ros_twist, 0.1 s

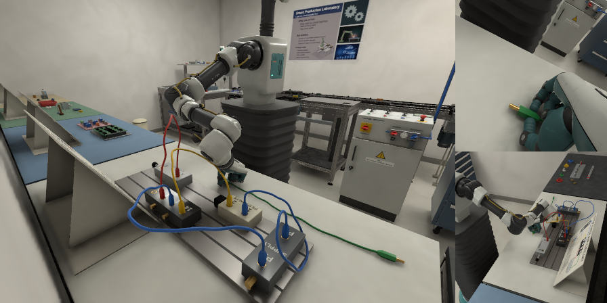R 246 -435 -5, -23 -2 -97, -12 99 1, 2, tips 18 34 106, 18 58 107, 6 43 68, -10 40 61, -21 40 55. Base. Camera 752 -835 385, -72 57 -38, 62 78 0

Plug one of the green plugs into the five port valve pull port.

twist: {linear: {x: 0.000, y: 0.000, z: 0.000}, angular: {x: 0.00, y: 0.00, z: 0.00}}
gripper: {position: 0.000}
thumb: {thumb_x: 0.000, thumb_y: 0.000, thumb_z: 0.000}
index: {index_x: 0.000, index_y: 0.000, index_z: 0.000}
middle: {middle_x: 0.000, middle_y: 0.000, middle_z: 0.000}
ring: {ring_x: 0.000, ring_y: 0.000, ring_z: 0.000}
little: {little_x: 0.000, little_y: 0.000, little_z: 0.000}
cmd_vel: {linear: {x: 0.000, y: 0.000}, angular: {z: 0.00}}
